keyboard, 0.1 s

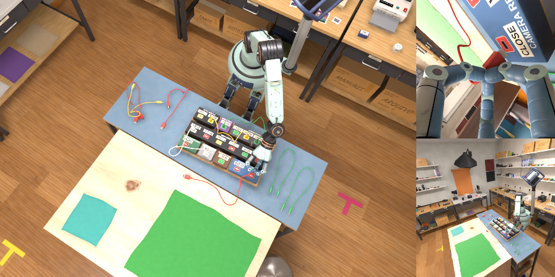R 254 1522 447, -34 67 -66, 94 28 -20, 0, tips 0 -8 134, 6 3 130, -6 7 134. Base. Camera 1626, 2 92 38, 100 -2 0

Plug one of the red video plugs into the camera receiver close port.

> a1 k1 q1 x1
